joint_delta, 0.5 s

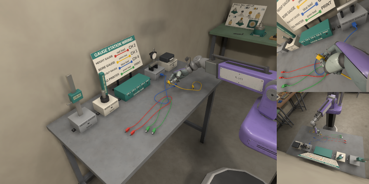R joints 23 79 80 55 -69 5, 660 -50 971, -2 90 -44, 90 -18 -40, 2, tips 18 54 115, 20 74 123, 3 67 126, -8 25 74, -19 28 73. Torso joints 700. Base. Camera 63 926 1720, 56 -59 -58, -76 -65 -6

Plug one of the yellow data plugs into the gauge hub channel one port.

R377507552434499925498t499519486i500486498m501491497r500500502l503500499 B500500500
